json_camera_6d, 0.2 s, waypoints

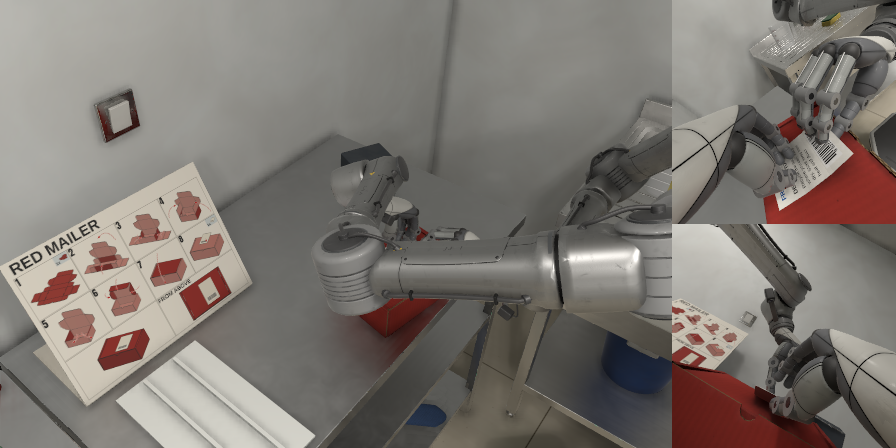R 188 71 1296, -77 16 61, -41 -86 -30, 21, tips 15 30 135, 25 68 135, 6 67 135, -12 68 132. L 141 50 1349, 7 81 58, -76 42 -50, 13, tips 16 -36 134, 24 -66 135, 7 -65 134, -11 -69 131. Base. Camera 1001, 1 -77 -64
{"right": {"position": [0.188, 0.071, 1.296], "rotation": [-0.481, 0.486, -0.730, -0.412, -0.860, -0.301], "gripper": 0.021, "thumb": [0.015, 0.030, 0.135], "index": [0.025, 0.068, 0.135], "middle": [0.006, 0.067, 0.135], "ring": [-0.012, 0.068, 0.132]}, "left": {"position": [0.141, 0.050, 1.349], "rotation": [0.650, 0.406, -0.642, -0.757, 0.421, -0.499], "gripper": 0.013, "thumb": [0.016, -0.036, 0.134], "index": [0.024, -0.066, 0.135], "middle": [0.007, -0.065, 0.134], "ring": [-0.011, -0.069, 0.131]}, "base": [0.000, 0.000, 0.000]}

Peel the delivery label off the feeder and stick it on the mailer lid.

{"right": {"position": [0.195, 0.076, 1.287], "rotation": [-0.476, 0.486, -0.733, -0.415, -0.859, -0.300], "gripper": 0.018, "thumb": [0.016, 0.034, 0.134], "index": [0.025, 0.067, 0.135], "middle": [0.006, 0.067, 0.135], "ring": [-0.012, 0.068, 0.132]}, "left": {"position": [0.139, 0.056, 1.351], "rotation": [0.652, 0.403, -0.642, -0.755, 0.418, -0.505], "gripper": 0.016, "thumb": [0.016, -0.034, 0.134], "index": [0.024, -0.067, 0.136], "middle": [0.007, -0.067, 0.135], "ring": [-0.011, -0.069, 0.131]}, "base": [0.000, 0.000, 0.000]}
